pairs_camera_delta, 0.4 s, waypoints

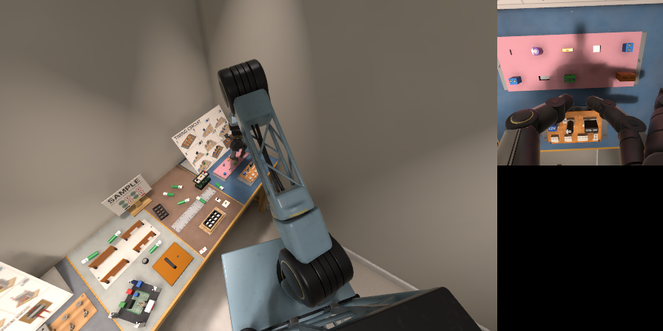R -62 -56 1149, 1 63 78, 62 -61 49, 19, tips 0 -22 175, 30 121 160, 0 20 178, -30 123 158. Base. Camera 924, 0 -64 -77

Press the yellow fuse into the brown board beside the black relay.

position x=-37 y=-10 z=+9 rotation rx=-1.0 ry=+27.1 rz=+32.6 grip=+1 thumb thumb_x=+0 thumb_y=+0 thumb_z=+0 index index_x=+0 index_y=+3 index_z=-3 middle middle_x=+0 middle_y=+0 middle_z=+0 ring ring_x=+0 ring_y=+1 ring_z=-1 | base forward=+0 left=+0 turn_left=+0.0
